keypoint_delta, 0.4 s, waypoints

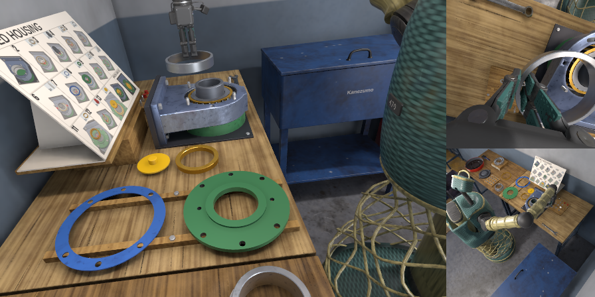R -140 230 983, -1 100 1, 8 1 -100, 12. Base. Camera 1266, -5 55 83, 100 9 0

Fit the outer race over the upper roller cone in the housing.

R566504382502500481500499505 B500500500
